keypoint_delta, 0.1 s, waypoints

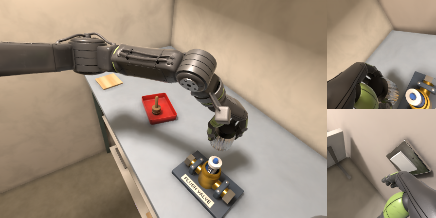R 283 147 103, 61 7 79, 78 -25 -58, 96, tips 15 -12 123, 21 106 124, 4 106 125, -13 107 122, -28 104 102. L 181 383 324, 1 100 0, -98 1 -19, 50, tips 15 -15 124, 21 -81 125, 3 -80 125, -13 -73 121, -28 -74 109. Camera 1359, 4 67 74, 100 -6 0

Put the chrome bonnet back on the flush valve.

R500500500500499500500499500 L486485455515499493481501507t503469492i499522496m500512497r500500500l500500500
